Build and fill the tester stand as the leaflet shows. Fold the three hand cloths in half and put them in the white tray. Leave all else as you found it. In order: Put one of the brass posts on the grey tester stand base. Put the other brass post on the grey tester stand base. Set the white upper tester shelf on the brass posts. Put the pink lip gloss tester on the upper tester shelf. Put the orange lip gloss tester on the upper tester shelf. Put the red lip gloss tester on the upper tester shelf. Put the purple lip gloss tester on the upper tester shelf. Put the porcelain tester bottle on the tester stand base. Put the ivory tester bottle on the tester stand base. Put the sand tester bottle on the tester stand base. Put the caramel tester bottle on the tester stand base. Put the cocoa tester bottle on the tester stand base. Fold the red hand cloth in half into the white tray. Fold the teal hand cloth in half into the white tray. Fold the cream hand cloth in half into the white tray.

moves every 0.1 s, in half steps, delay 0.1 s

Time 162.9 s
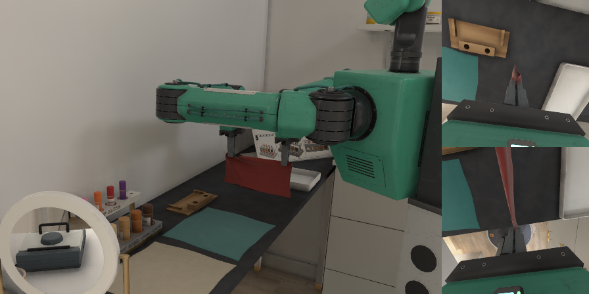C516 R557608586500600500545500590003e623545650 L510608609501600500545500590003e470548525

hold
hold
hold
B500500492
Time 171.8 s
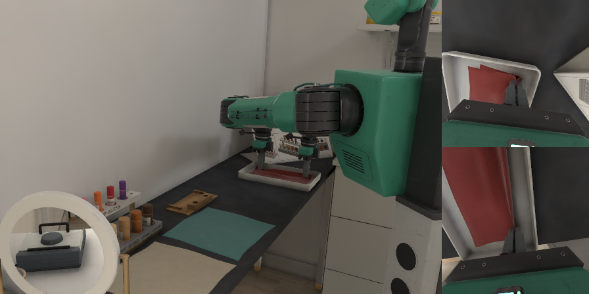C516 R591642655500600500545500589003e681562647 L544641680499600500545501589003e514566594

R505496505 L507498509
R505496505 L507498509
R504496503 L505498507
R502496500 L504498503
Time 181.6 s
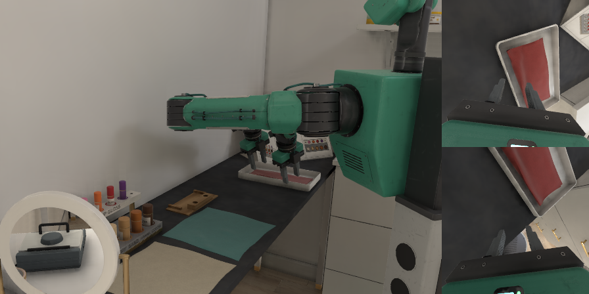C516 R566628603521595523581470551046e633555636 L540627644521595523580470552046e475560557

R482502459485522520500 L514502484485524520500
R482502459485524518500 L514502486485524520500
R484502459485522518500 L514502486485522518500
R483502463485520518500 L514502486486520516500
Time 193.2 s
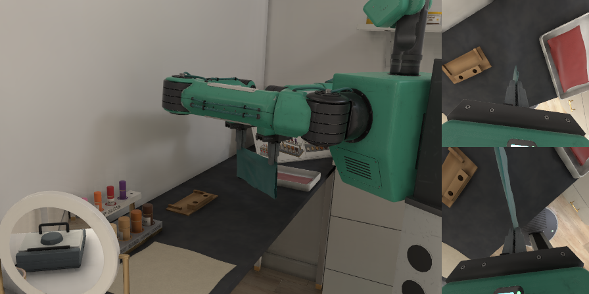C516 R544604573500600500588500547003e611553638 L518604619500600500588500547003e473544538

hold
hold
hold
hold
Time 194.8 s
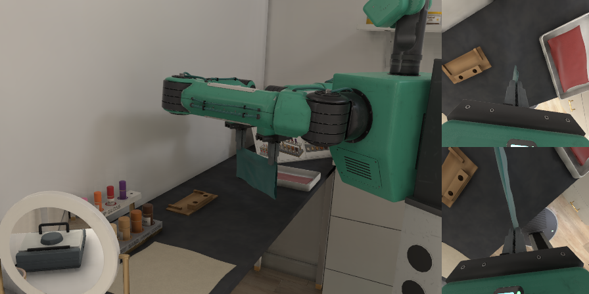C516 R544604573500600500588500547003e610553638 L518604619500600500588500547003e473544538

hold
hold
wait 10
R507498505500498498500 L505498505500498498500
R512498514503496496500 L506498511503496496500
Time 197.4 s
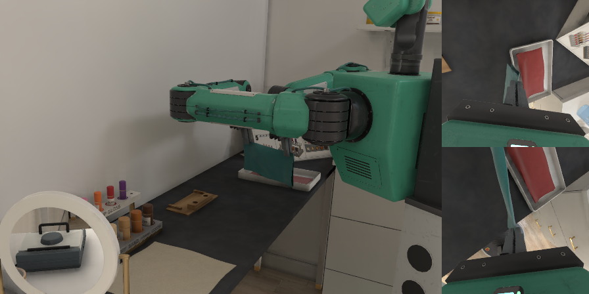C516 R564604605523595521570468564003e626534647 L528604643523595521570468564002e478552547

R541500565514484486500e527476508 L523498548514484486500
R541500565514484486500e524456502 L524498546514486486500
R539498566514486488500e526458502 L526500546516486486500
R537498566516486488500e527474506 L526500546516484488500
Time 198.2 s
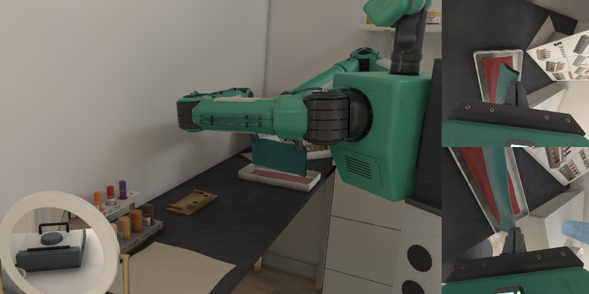C516 R580605634532582547547443567003e638524649 L537605664533582547547443567002e483561553

R532502557514486490500 L521502537514486490500
R529502553513488492500 L519500535513488492500
R526502546511490494500 L518502531511490494500e515510518
R522502540509492495500 L516502527511492494500
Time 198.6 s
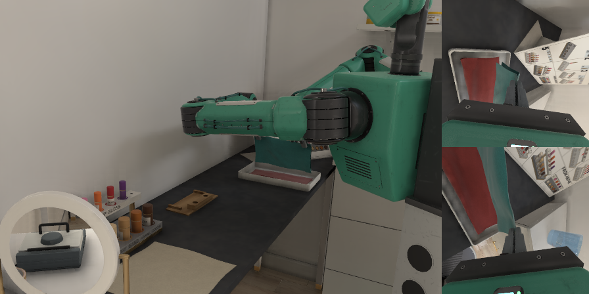C516 R586606647533575558536433565003e643522651 L541605673533575558536434565003e486564556

R520508531508494497500 L513508522509494495500
R515516522507496497500 L510516516505496497500
R510520516 L508518513
R506520511 L509520509502498500500
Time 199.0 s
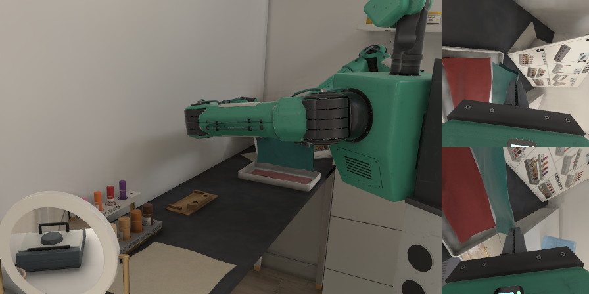C516 R590609654533571562532430563003e646523651 L544609678533571562531429564003e488567558

R505514507500498500500 L507516507
R506510503 L504510503
R504504501 L502502500
L502500498
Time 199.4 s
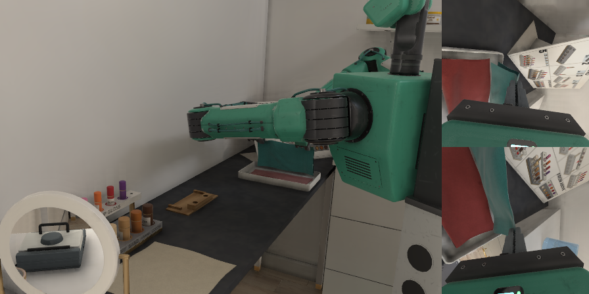C516 R591612655532571563531430564003e646525652 L544612679532571563531429563003e489568559

hold
hold
hold
hold
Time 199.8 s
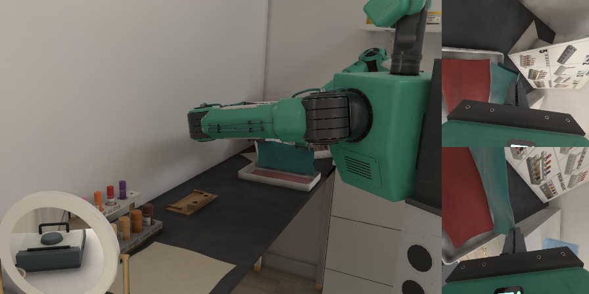C516 R591612655532571563531430564003e646525652 L544612679532571563531429563003e489569560

hold
R500508498 L501506496
R499518496 L499516496
R497526493 L499524494
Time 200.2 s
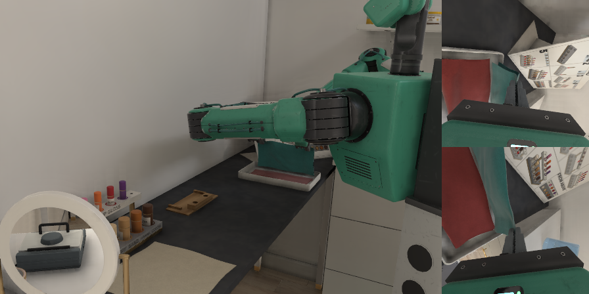C516 R591614655532571563531430564003e645526652 L544614679532571563531429563003e489570559

R497528493502502500500 L497528492
R496528487 L494528485
R493526481 L493524481e493506491
R489520476 L489522476498500500500e492506489
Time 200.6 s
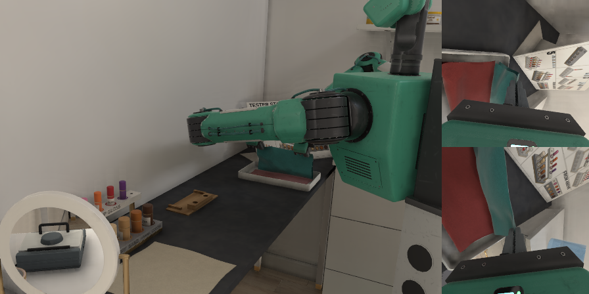C516 R589620652533571563532429563003e641530652 L543620677532571563531429563003e488572557

R488518474 L490518474
R488520472 L490520472
R490520474 L490518474
R489520476 L487520476
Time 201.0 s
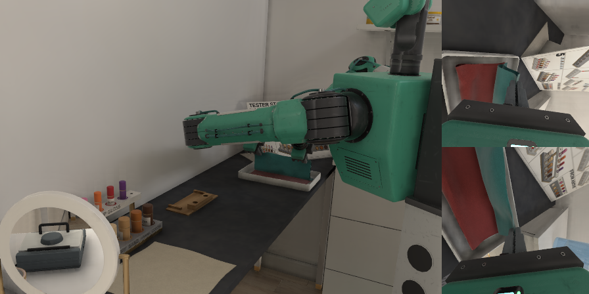C516 R587624648533570563532429563003e636534651 L541624672532571562531430564003e485574553

R489522476 L489520476
R490522474 L492522475
R490522474 L490520474
R489520476 L490520474
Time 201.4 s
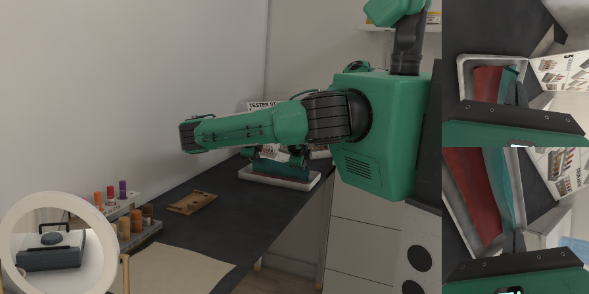C516 R584629643533570563532429563003e630539649 L538629667532571562531430564003e483577548

R489520476 L489520476
R491520476 L491520476
R491520478 L493518479e492504485
R492514483 L494514483
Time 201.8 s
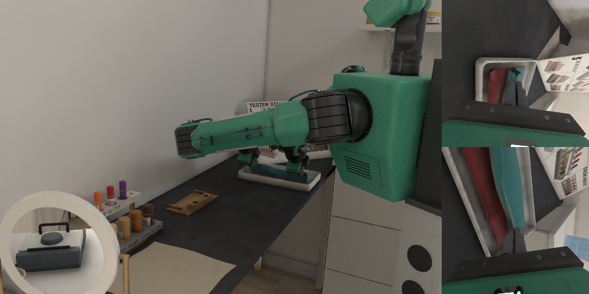C516 R581635637533570563532429563003e625543647 L535634662532571562531430564003e481579544

R496510487 L494508489
L499504492
L503500496
hold
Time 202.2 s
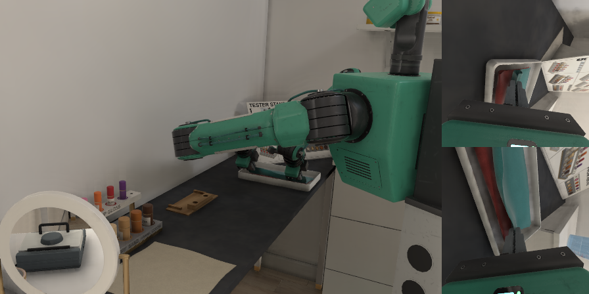C516 R581636636533570563532429563003e624544647 L534636660532571562531430564003e480579542

R502498498
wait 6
R502498500500500500517 L502498498502500500517
R502498498
L502498498500500500500
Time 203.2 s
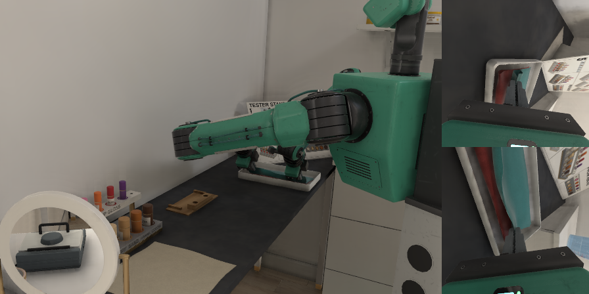C516 R581636636533571563532429563003e624544647 L534636660532571563531429563016e480579542

L502496498
hold
hold
hold
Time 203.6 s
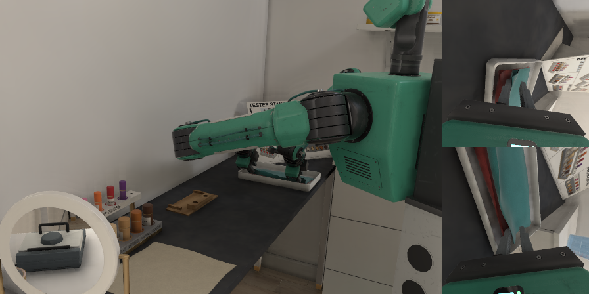C516 R581636636533570563532429563020e624544647 L534635660532571563531429564020e480579542

R500496498 L501496496
R499494496 L499494494
R497488492 L497490492
R496484485 L496484487
R493480481 L492478483
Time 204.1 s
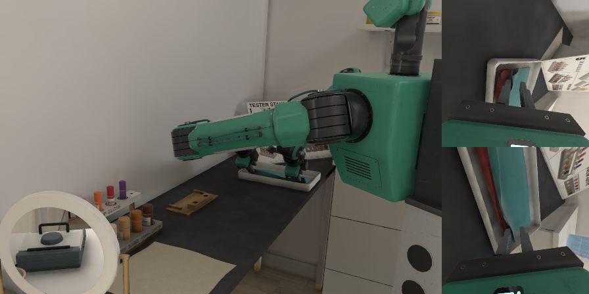C516 R580634635533570563532429563020e623543646 L534634659533571563531429564020e479578540

R491476478 L491474478
R491474476 L491472476
R493476479 L491474478
R494482485 L496482485
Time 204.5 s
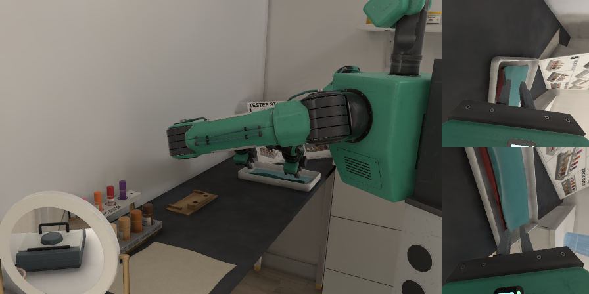C516 R578630630533570563531429563020e621541645 L531629654532571563531429564020e475576536

hold
hold
hold
hold
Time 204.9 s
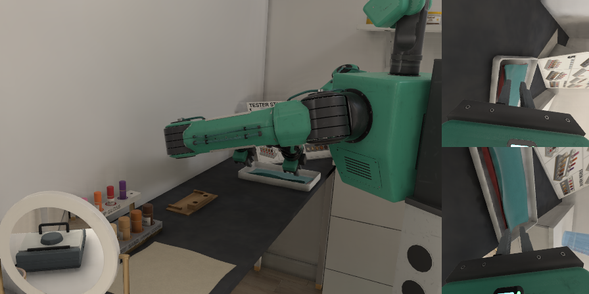C516 R577628629533570563531429563020e620540644 L531628653533571563531429564020e475575535

hold
hold
R504498499
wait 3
R500496498495498503527 L499494494496498501527
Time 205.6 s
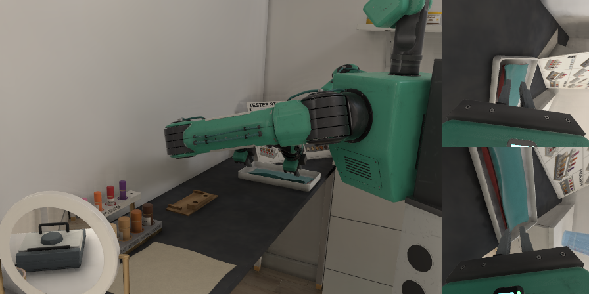C516 R577628629533570563531429563020e620540644 L531628653533571563531429564020e475575535

R499490496491494505500 L496490487492496503500
R497484493485492506500 L493484479485492506500
R494480489479490505500 L490482470479490507500e495464507
R492482487473486506500 L487480466475488508500
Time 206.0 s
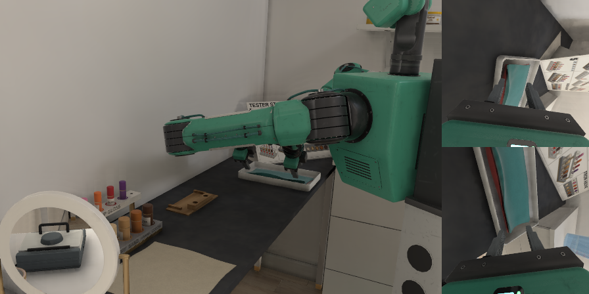C516 R576626628528577558531436570047e625538647 L529626650528577558530436571047e474570535

R492486487471484508500 L485484463470486510500
R492492487470484510500 L487494462470486510500
R490498486470486510500 L486500459470486510500
R490504484471486508500 L486504459471484508500
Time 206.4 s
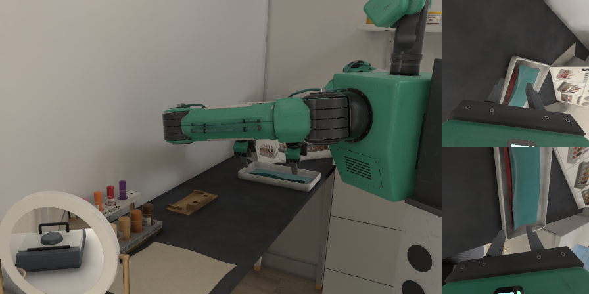C516 R574624625517589542525454585047e635538651 L526624642518589543525454585047e473564537

R492504485471484508500 L486504459469484508500
R492502485470484510500 L486504459468486509500
R492502485470486510500 L486502459470486510500
R492502485473486508500 L486500459472486510500
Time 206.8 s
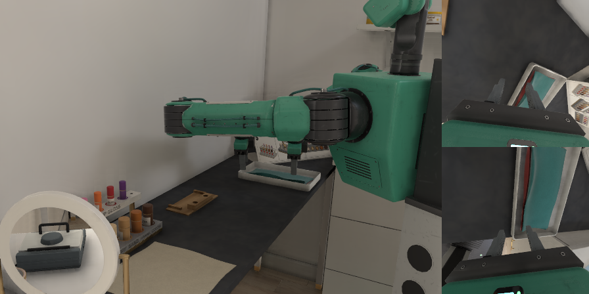C516 R571625621507598520516479596047e644541654 L522625632507598521516478596047e474560540

R492500485475486508500 L487502462473488508500e506482515
R494500487477490507500 L491502468477490507500
R495500491481492505500 L494500475481492505500
R497500493487494504500 L495500481487494504500
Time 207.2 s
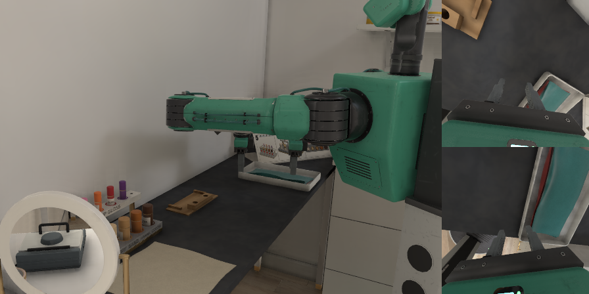C516 R570625619501600505509495599047e650545656 L520625626502600505509494599047e475557542

R499500494492496503500 L496498487492496503500
hold
L501498496
hold
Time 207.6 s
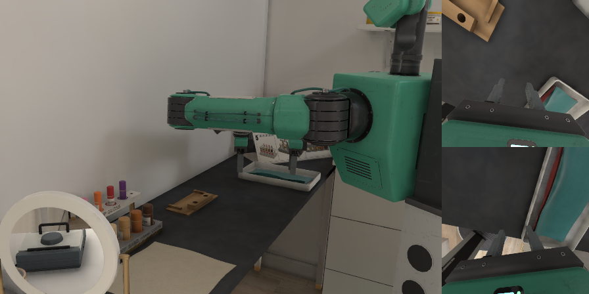C516 R569625618499600500507500600047e651547656 L519625624500600500507500600047e476556543

hold
hold
B500500504
B500500512
B500500521
